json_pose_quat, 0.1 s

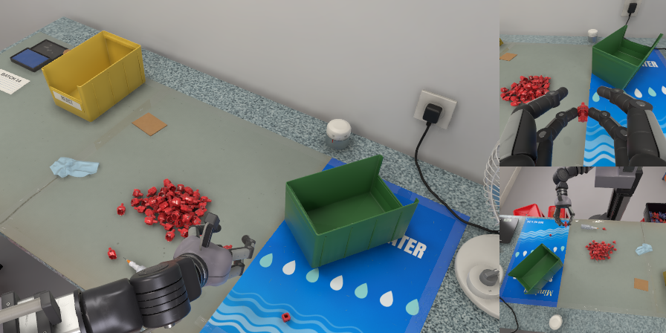R 310 617 151, -13 81 -58, 99 15 -2, 43, tips 18 -29 147, 18 29 146, -18 15 146, -18 -15 147. Camera 630 196 899, -38 58 -72, 84 55 0
{"arm": {"position": [0.310, 0.617, 0.151], "rotation": [0.353, -0.582, -0.670, -0.295], "gripper": 0.043, "thumb": [0.018, -0.029, 0.147], "index": [0.018, 0.029, 0.146], "middle": [-0.018, 0.015, 0.146], "ring": [-0.018, -0.015, 0.147]}}

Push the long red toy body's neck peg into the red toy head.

{"arm": {"position": [0.320, 0.619, 0.128], "rotation": [0.282, -0.668, -0.624, -0.291], "gripper": 0.042, "index": [0.018, 0.030, 0.146], "middle": [-0.018, -0.001, 0.140], "ring": [-0.018, 0.002, 0.140]}}
